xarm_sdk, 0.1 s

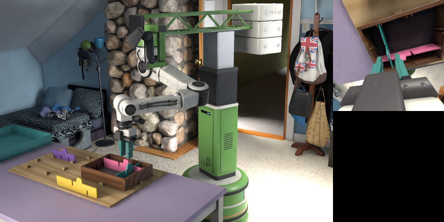R 618 283 870, 0 0 -100, 33 -94 0, 33. Base. Camera 1306 1829 1526, -48 -83 -27, -86 51 -3
arm.set_servo_cartesian([618.5, 282.5, 869.7, 179.8, 0.0, 19.2])
arm.set_gripper_position(301)
base.move(0.0, 0.0, 0.0)

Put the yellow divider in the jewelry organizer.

arm.set_servo_cartesian([653.1, 283.4, 874.4, 179.8, 0.0, 5.7])
